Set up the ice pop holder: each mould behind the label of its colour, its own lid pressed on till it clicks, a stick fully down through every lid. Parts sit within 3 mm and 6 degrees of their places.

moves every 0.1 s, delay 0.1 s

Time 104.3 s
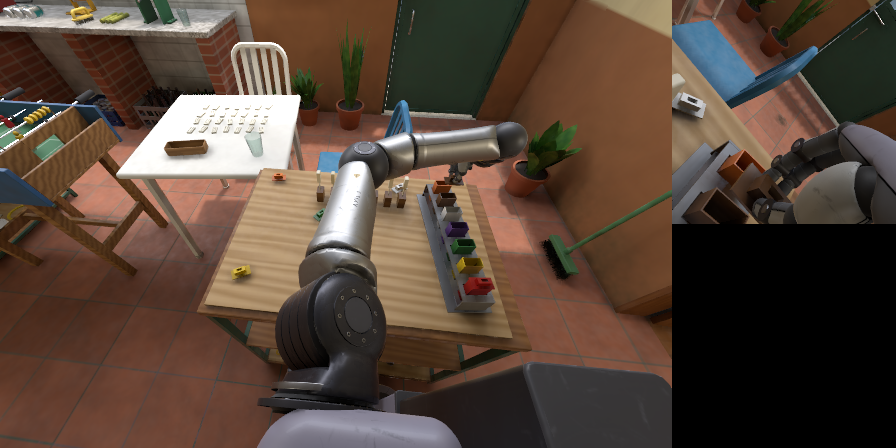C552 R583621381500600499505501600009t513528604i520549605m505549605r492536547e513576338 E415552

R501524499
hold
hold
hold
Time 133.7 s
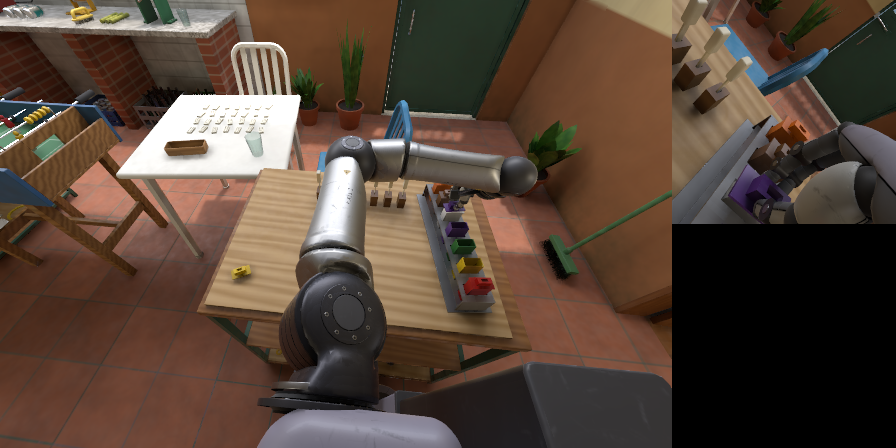C552 R580622356500600500504500600009t512528604i520549606m505550605r492536548e510575339 E415552

R508516489
hold
hold
hold
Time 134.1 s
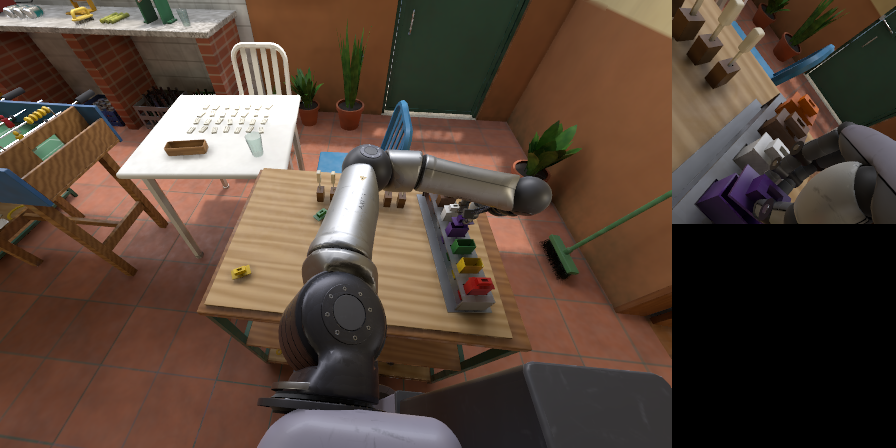C552 R583627353500600500502500600009t512528604i520549606m505550605r492536548e513576338 E415552

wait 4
R498499500
hold
hold
hold
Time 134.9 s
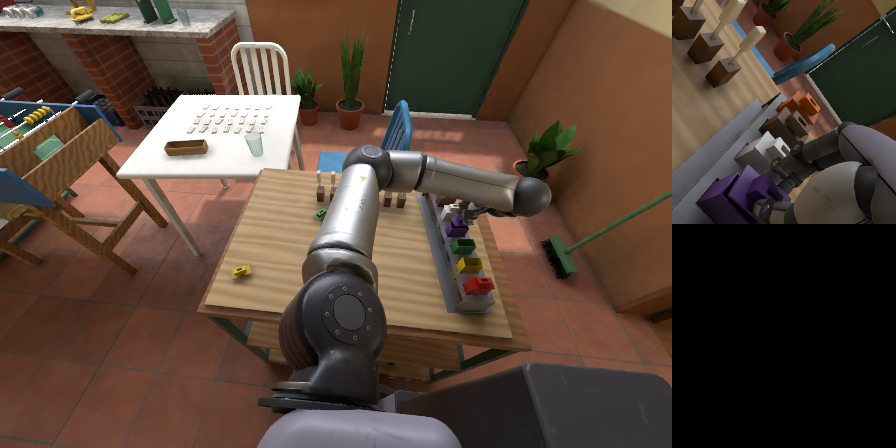C552 R583628353500600500502500600009t512528604i520549606m505550605r492536548e513576338 E415552

hold
R499500499502505501500
R499501498503509503500
R499502498503509503500
R499503498
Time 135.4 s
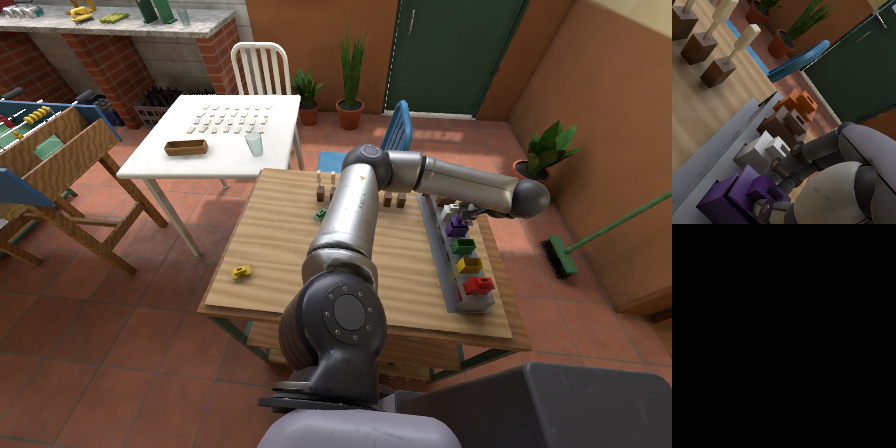C552 R583628353498600502508498600009t512528604i520549606m505550605r492536548e513576338 E415552

R499505499
R499506499
R499506499
R499506499
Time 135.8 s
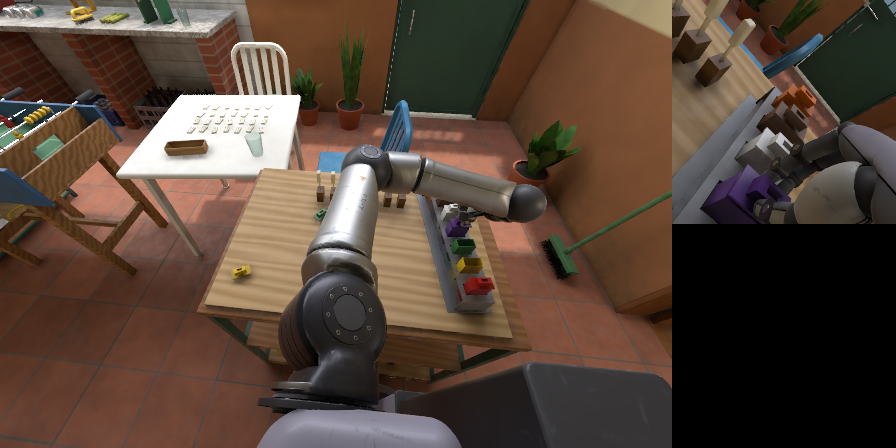C552 R583630353497600503511498599009t512528604i520549606m505550605r492536548e513576338 E415552

R499507499
R499507499
R499507499
R499507499
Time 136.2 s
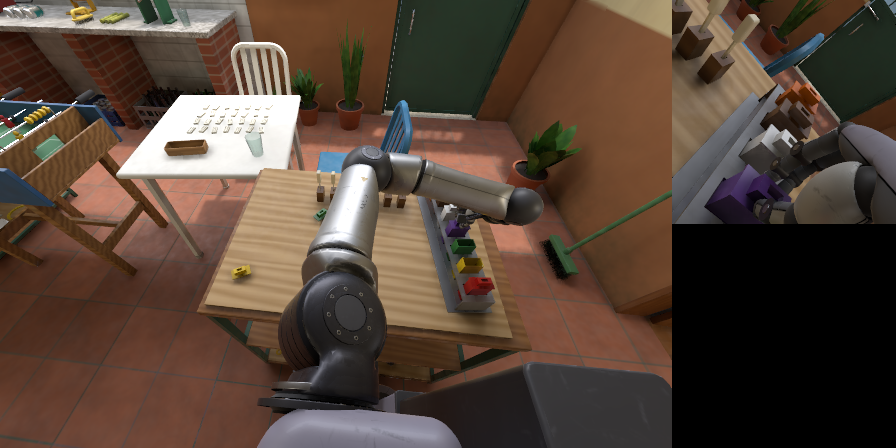C552 R583632353497600503511497599009t512528604i520549606m505550605r492536548e513577339 E415552

R499508500
hold
R499504499
R499501499
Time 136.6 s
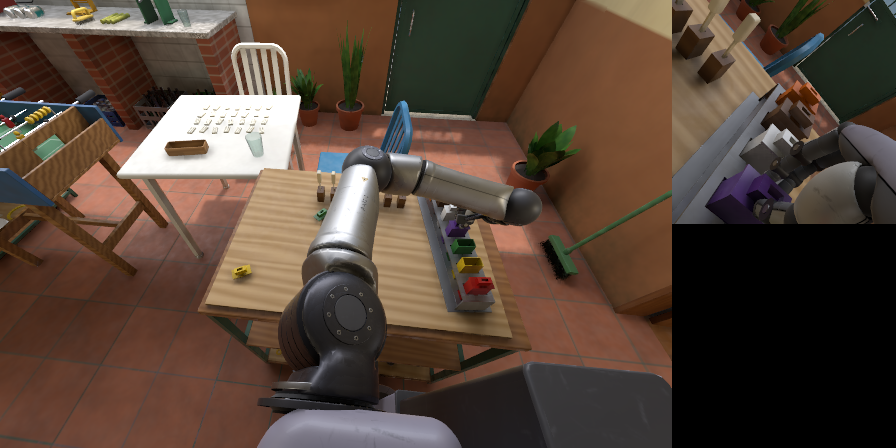C552 R583632353498600503511497599009t512528604i520549606m505550605r492536548e514577339 E415552

hold
R499500499
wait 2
Rt502513496i498491497m500495498
R499500499t500504499i499497499m500498499
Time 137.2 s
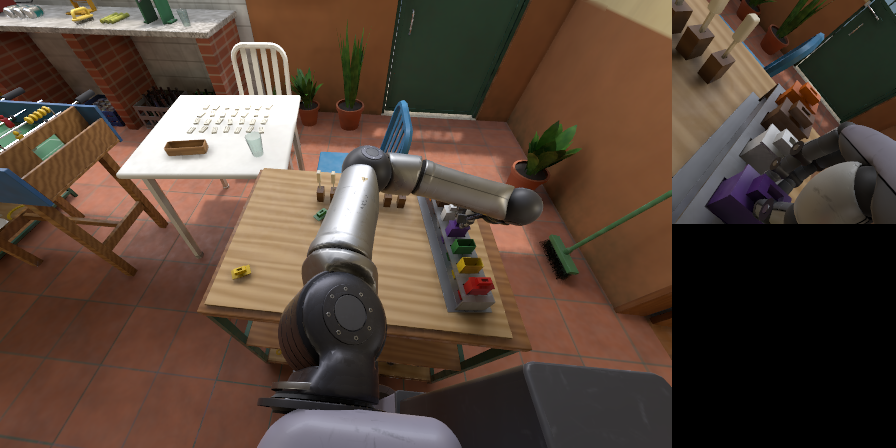C552 R583632353497600503511497599010t512527604i520549606m505551605r492536548e513577338 E415552

Rt500499500i500501500m500501500
R498497499t500498500i500502500m500502500
R496488500t500497500i500503500m500503500
R491478501500499500500t500496500i500504500m500504500
R475475506500496500500t501495500i500508499m500505500r500499503
R456480511500492500500t501497500i500506499r500498505
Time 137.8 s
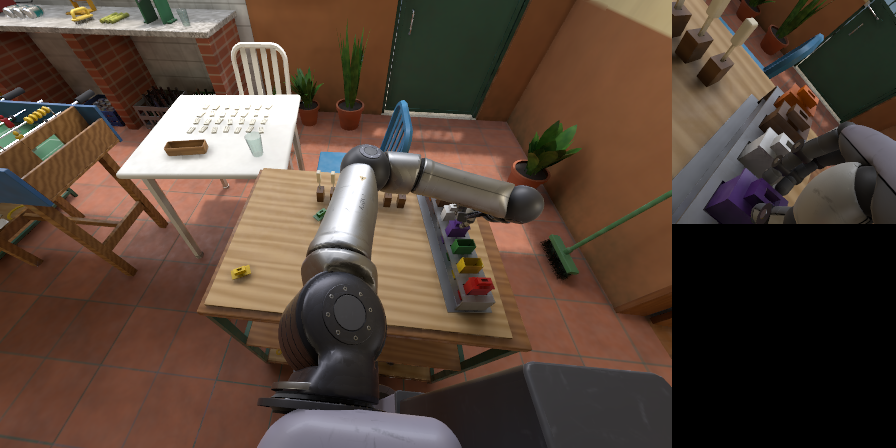C552 R582628353497600503510498599018t512523604i520553606m505555605r492536548e510575339 E415552

R441489516500488499500r500498505
R433496518499484499500t500499500i500502500m500502500r500499505
R430502518499482499500e448478498
R430505518499481499500e451476494
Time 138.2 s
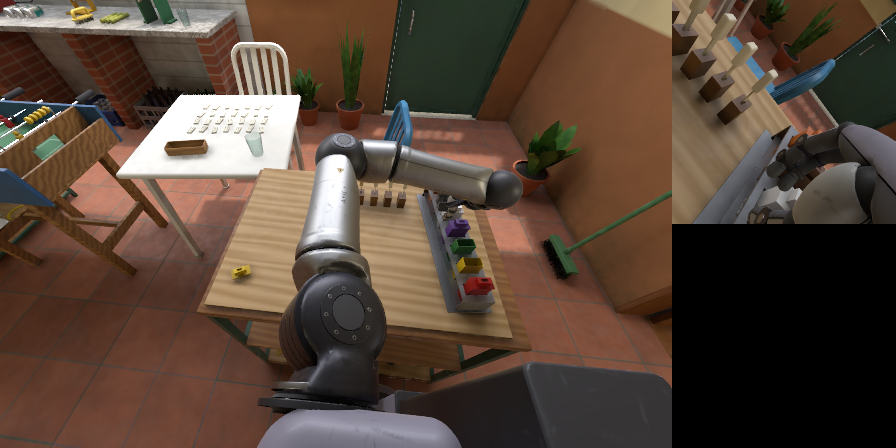C552 R565625358498600502498498600025t513521604i520558605m505558605r492533554e495569340 E415552

R430507518499480500500e453479492
R430508519500480500500e455480489
R430509519500480500500
R430511519500480499500
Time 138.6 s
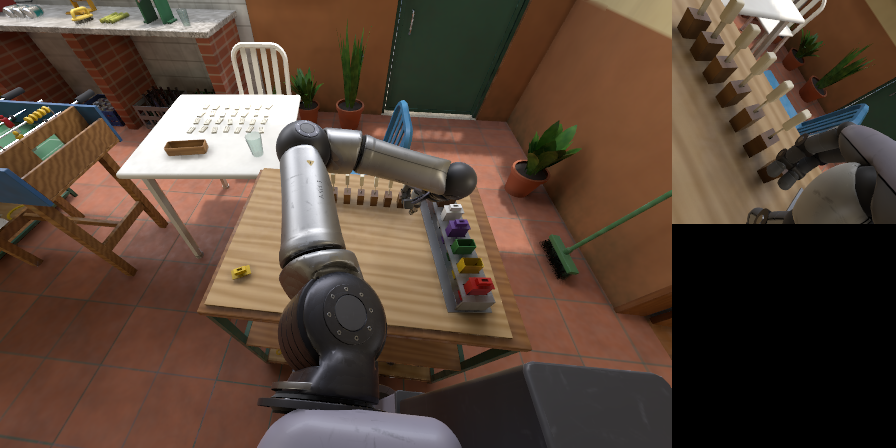C552 R543627364498600501477498597026t513520604i520559605m505559605r492534555e481563337 E415552

R430510518499480499500
R430511518500480499500
R430512518500481499500
R430513518500481499500
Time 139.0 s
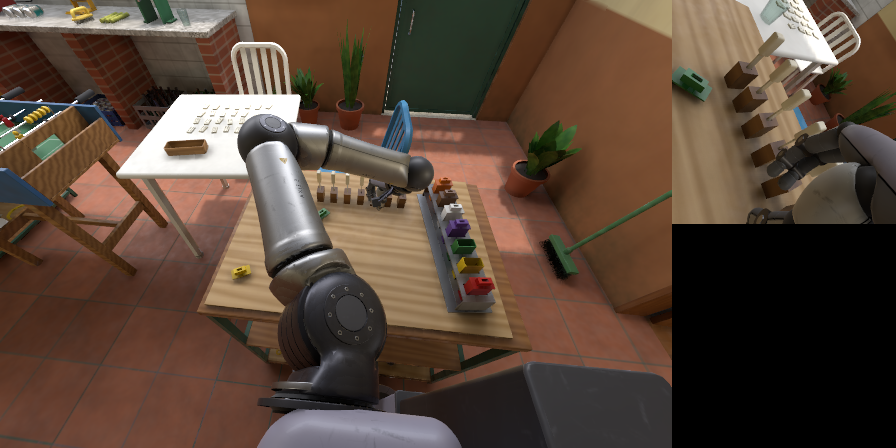C552 R522631370499600500457499590026t513520604i520559605m505559605r492534555e469558332 E415552

R431515518500481499500
R433517518500481499500
R438521516500484499500
R446524514500487500500e486507493
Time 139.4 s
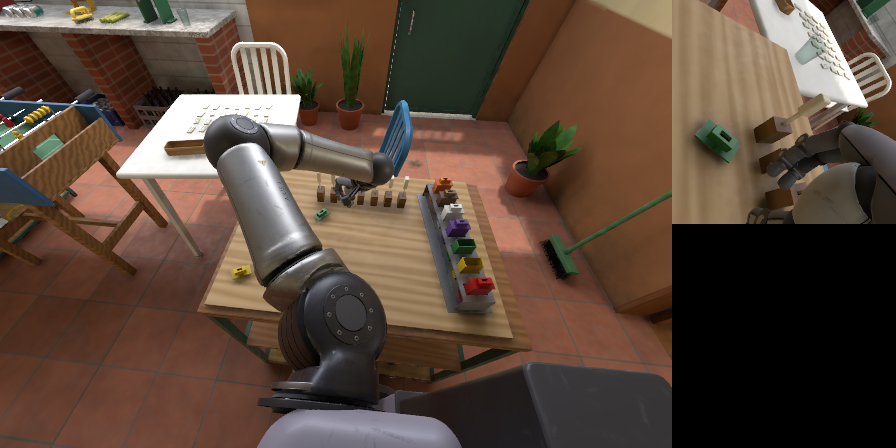C552 R501636376500600500439500579026t513520604i520559605m505559605r492534555e461557327 E415552

R460526510500491500500
R475525507500494500500
R487518503
hold
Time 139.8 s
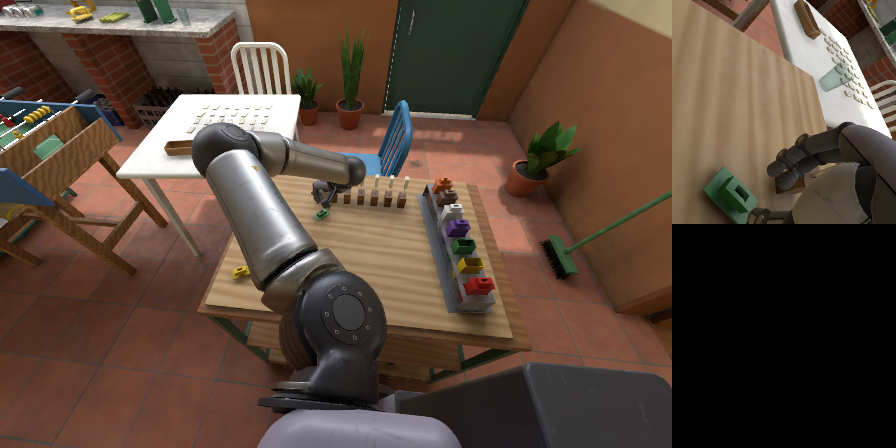C552 R489644380501600500432501573026t513520604i520559605m505559605r492534555e459560326 E415552

hold
hold
R500500499
hold
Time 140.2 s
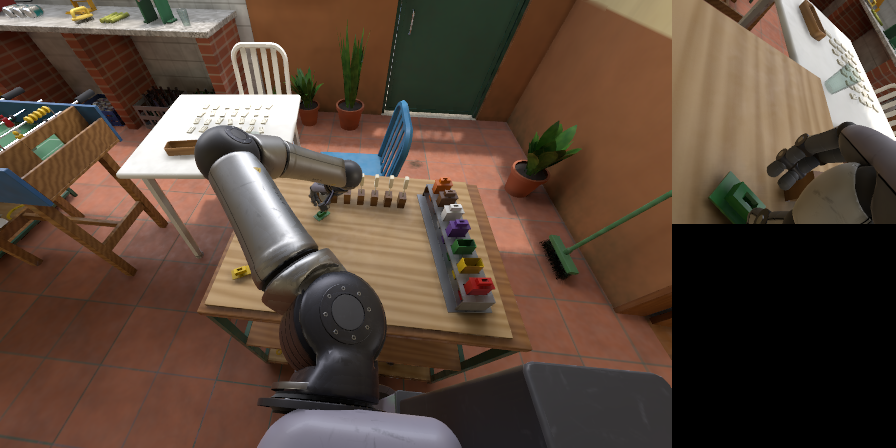C552 R488646380501600500431501572026t513520604i520559605m505559605r492534555e459560327 E415552

R500501499
R500506499
R500513499501500501500
R500517499
R500517499t500504500i500496500m500497500
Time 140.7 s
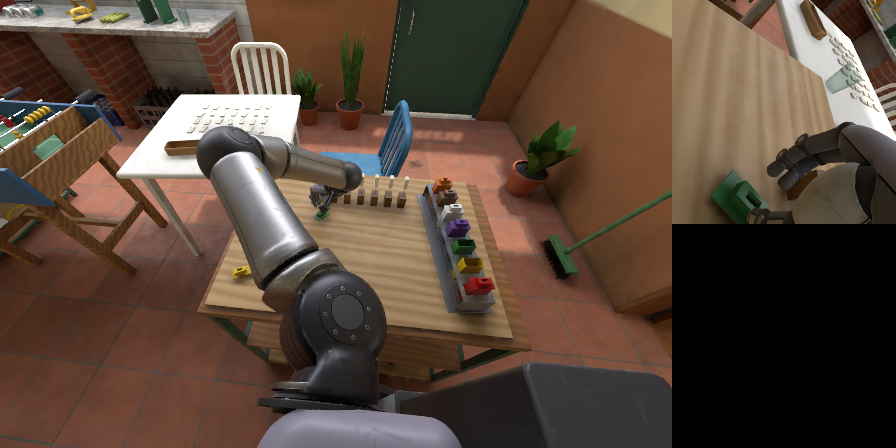C552 R488648380500600500431500573026t513520604i520559605m505559605r492534555e460561328 E415552

R500513499t500505500m500496500
R500509499t500505500i500495500m500496500
Rt500504500i500495500m500496500
R500502499t500504500i500495500m500496500
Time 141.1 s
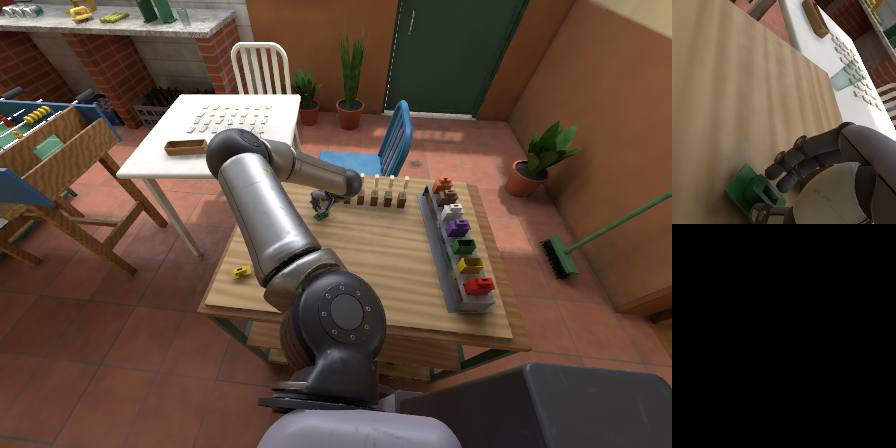C552 R488652380500600501431499572017t513525604i520554605m505555605r492534555e462563329 E415552

Rt500504500i500495500m500496500
Rt500502500i500498500m500496500
Rm501500500
R501498499t501508498i499496499m500498499r500500499
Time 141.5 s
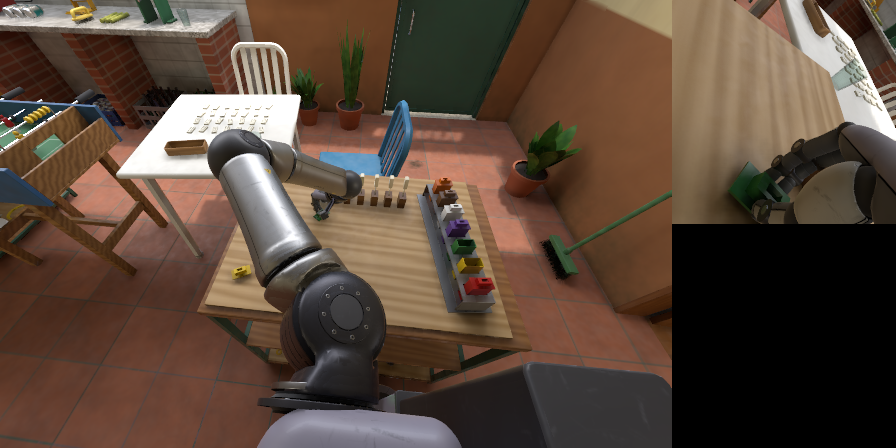C552 R488653380500600501431499572012t513527605i520551606m505551605r492534555e462563329 E415552

R504488498500501500500t501515495i499493497m500495497r500500498
R511478496500502500500t502518494i498491497m499493497r500500497
R527469491500505500500t502516494
R543466485500508500500t502517494i498491497m500492497r500500498
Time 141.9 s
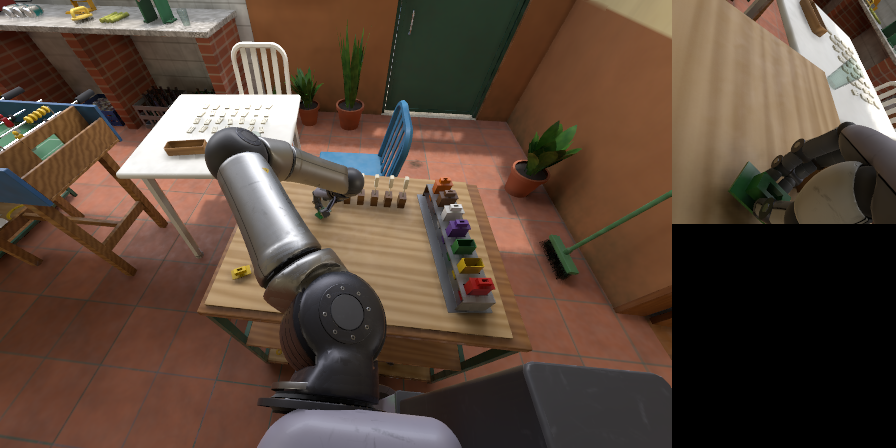C552 R491648379500600501432500574009t513529604i520550606m505551605r492534552e461561328 E415552

R557468481500511500500m500492497r500500498
R564471478500514500500t502516494r500500498
R567475476500516500500
R568477474500517500500r500500498
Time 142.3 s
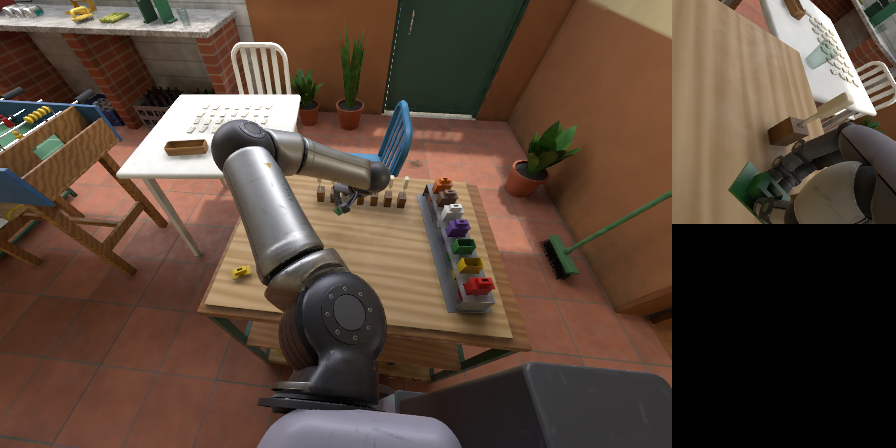C552 R510639373500600501443499582009t513529604i519550606m505551605r492534550e466560331 E415552

R568479472500517500500
R568480471500517500500
R568481471500517500500r500501499
R568481470500517500500
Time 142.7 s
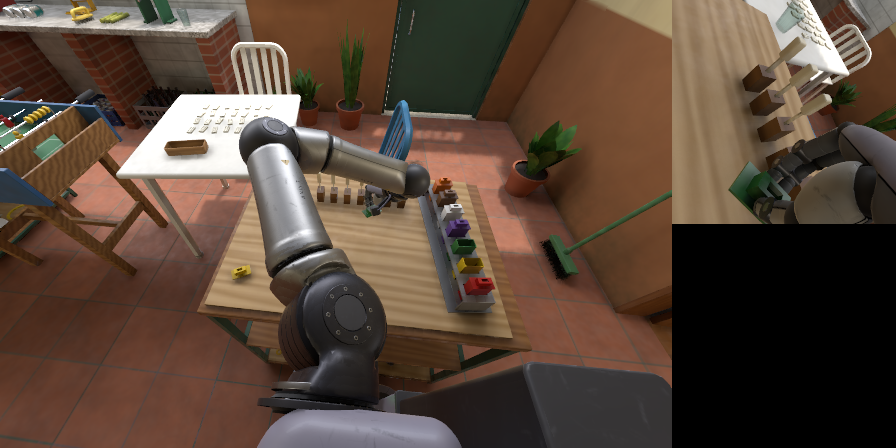C552 R531633365500600501459499591009t513529604i519550606m505551605r492534549e476562335 E415552

R567481469500517500500
R567481468500517500500
R566482467500517499500r500501499
R566483466500517499500
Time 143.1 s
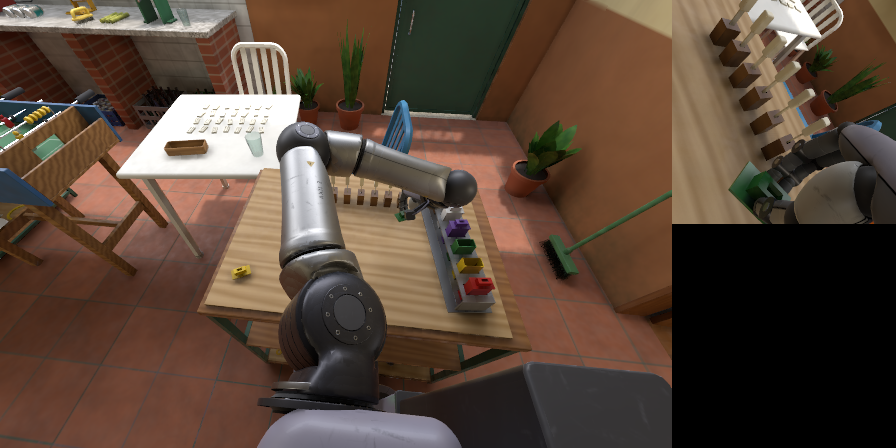C552 R552627355500600501476499597009t513529604i519550606m505551605r492535548e489567339 E415552

R565486465500517500500
R565489464500516500500
R561495465500513500500
R554501468500510499500
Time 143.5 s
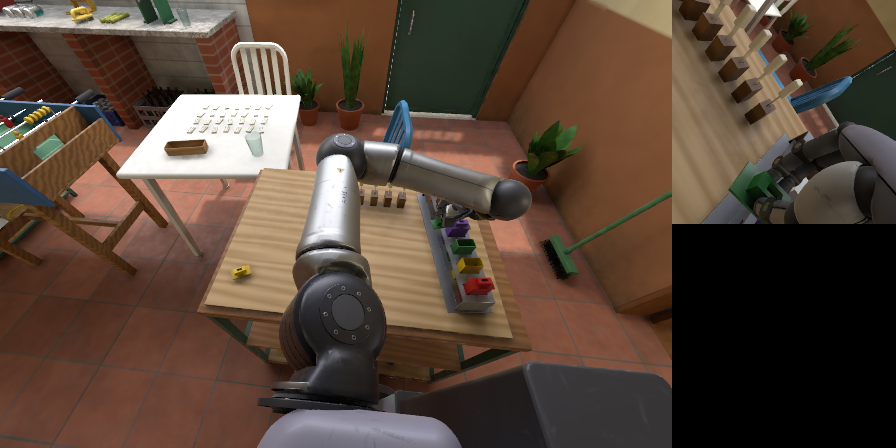C552 R572623345500600500493499600009t513529604i519550606m505551605r492536547e506573340 E415552

R540509476500507499500
R525515483500505499500
R512513491
hold
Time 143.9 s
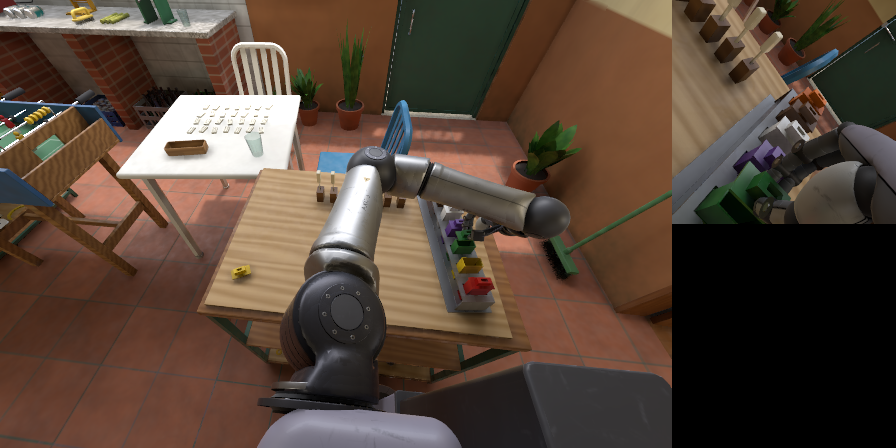C552 R582627339500600501500499600009t513529604i519550606m505551605r492536547e516577338 E415552

R501503498
hold
hold
hold
R499501498502502501500
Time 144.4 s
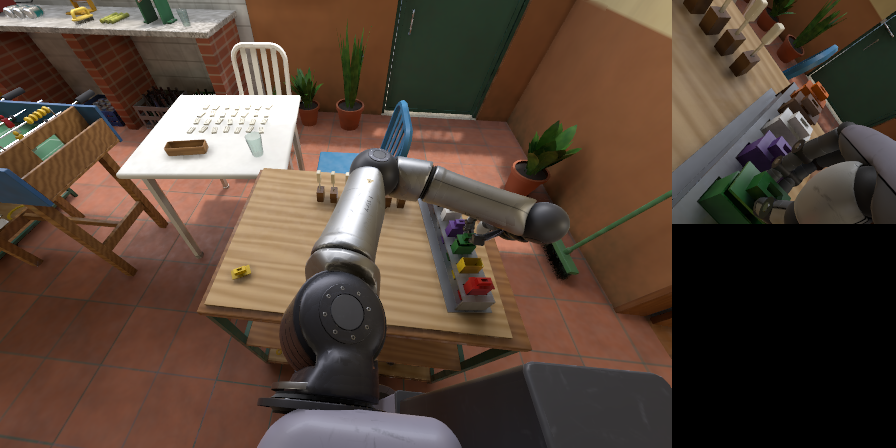C552 R583628339500600500500500600009t513529604i519550606m505551605r492536547e517577337 E415552

R499502498504503502500
R499505497
R499506498
R499507499
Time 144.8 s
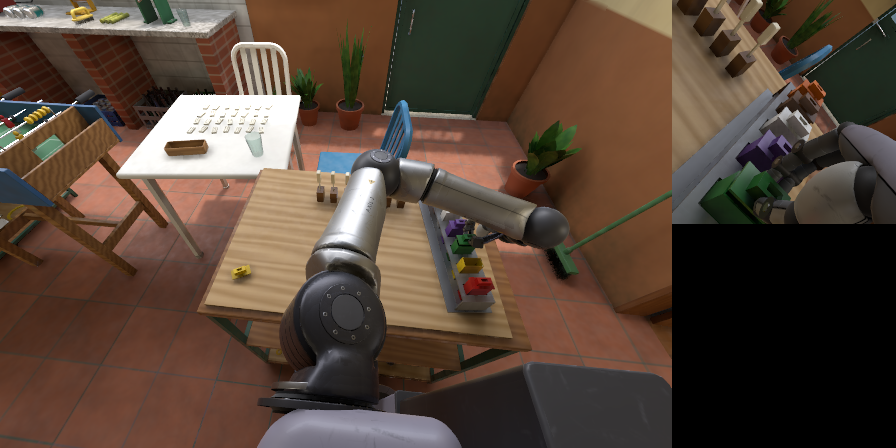C552 R583629338499600504503496600009t513529604i519550606m505551605r492536547e517578337 E415552

R499507499
R499507499
R499507499
R499506499
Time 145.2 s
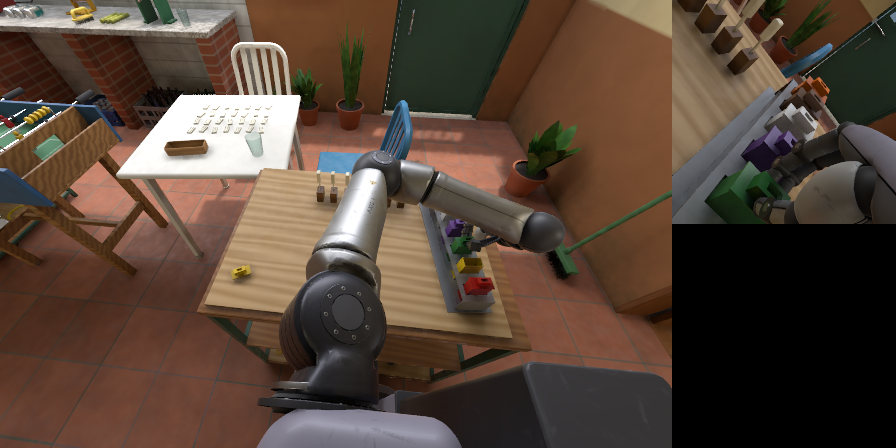C552 R583631338499600504503496600009t513529604i519550606m505551605r492536547e518578337 E415552

R499508499
hold
hold
R499504500
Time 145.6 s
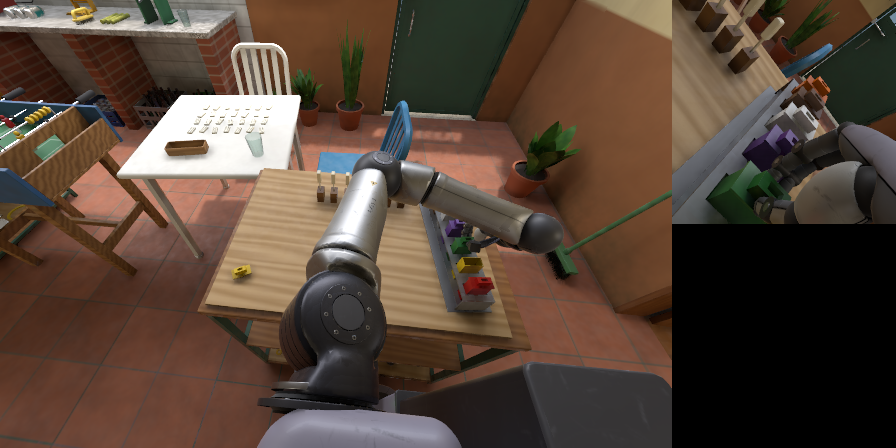C552 R584632339499600504503496600009t513529604i519551606m505551605r492536547e518578338 E415552

R499501500
hold
hold
hold
R499500499t501512496i500493497m499494497r500501500
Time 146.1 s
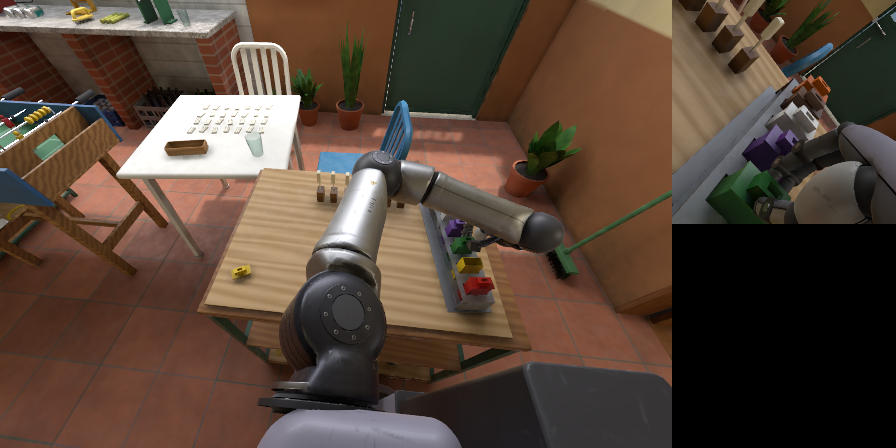C552 R583632338499600504503496600009t513529604i520550605m505551605r492536547e518578337 E415552

Rt500504499i500497499m500498499r500501500
Rt500499500i500501500m500501500r500499500
R499498499t500498500i499502500m500502500r500499500
R499490499t500497500i499503500m500503500
R499480499t500496500i499504500m500504500
R499474499t500495500i500505500m500504500r500499504
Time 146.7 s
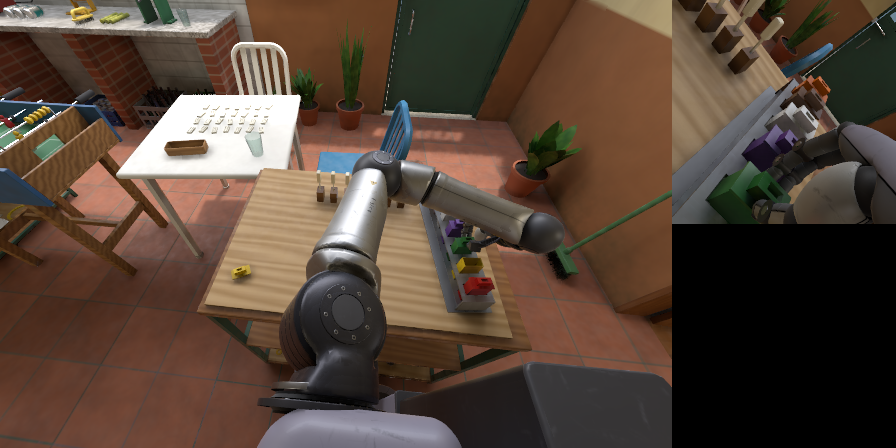C552 R583631338498600504503496600015t512526604i519553605m505554605r492535547e518578337 E415552

R499475499
R498482499i501502500r500499505
Rm500501500r500500505
Rt500499500r500500504
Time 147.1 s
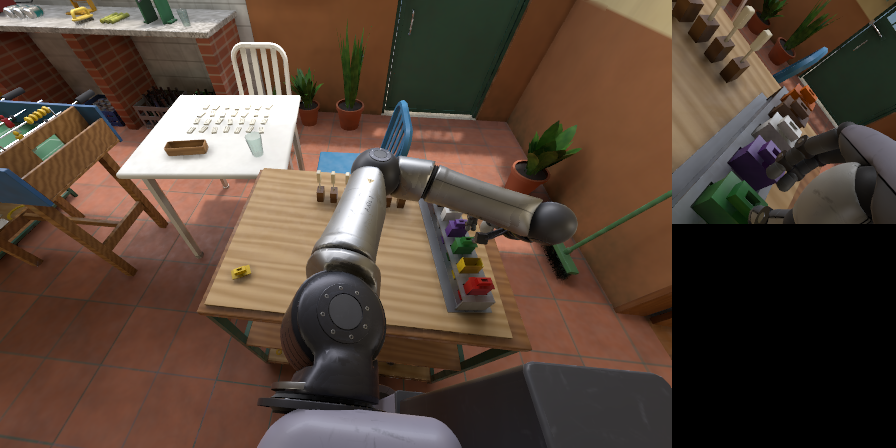C552 R583624338499600504503496600023t512522604i520558606m505557605r492534552e517577337 E415552

hold
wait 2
Rt500499500i500502500m500499500
Rt500492502i499509502m500494497
Rt500481502i497520502m499482481
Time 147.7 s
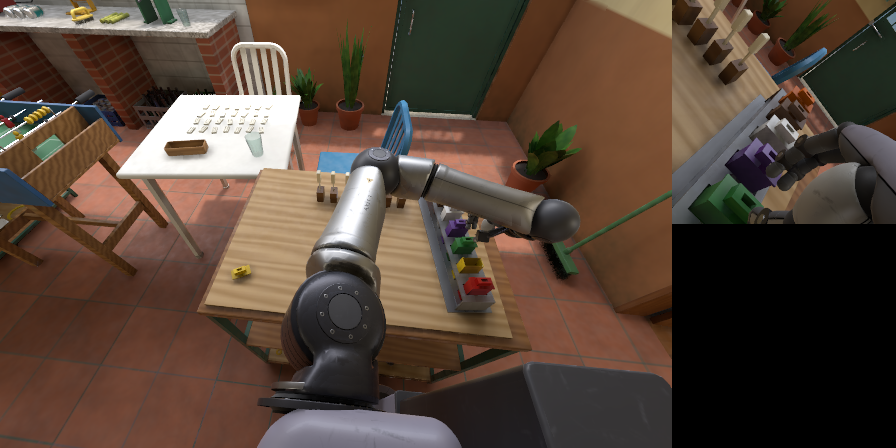C552 R583623338499600504503496600025t512521604i520559606m505557605r492534555e517577337 E415552

Rt500474500i495526499m500481468
Rt501477497i495521496m500489468
Ri496511497m501498480
Rm501499491
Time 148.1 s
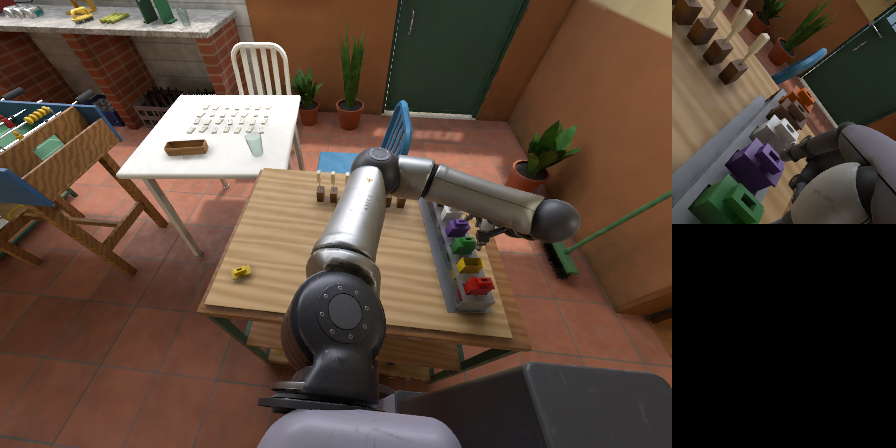C552 R583623338499600504503496600056t513494604i515586605m505537570r492534555e517577337 E415552

Rm500499495
hold
Rm500500498
hold
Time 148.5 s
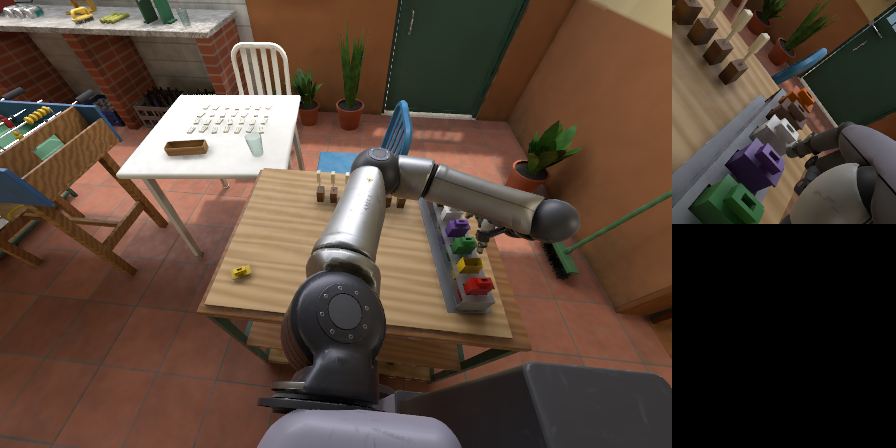C552 R583623338499600504503496600061t513490603i513589604m505537563r492534555e517577337 E415552

R498498501t500508501i499492501
R492492507500498500500t500516501i499484501
R483486515500495500500t500515501i500485501
R468485526500491500500t500512500i500487500
R456488534500488500500t500506500i500494500
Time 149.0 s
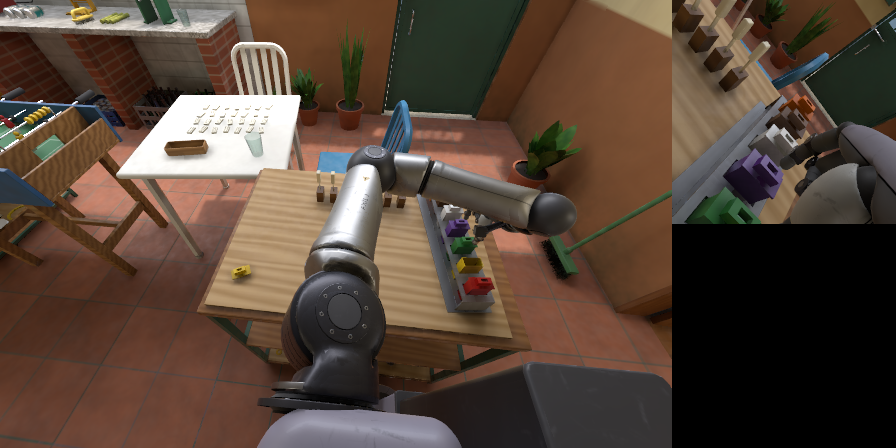C552 R579620342498600504499496600035t513506605i513571605m505537563r492534555e513575338 E415552

R447494539500484500500t500506500i500495500
R443498539500480500500t500503500m500500499
R440502536500477500500t500508499i501492499m500500498r500500499
R439504533500475500500t500501500i500498500m500499500r500499500e456486499
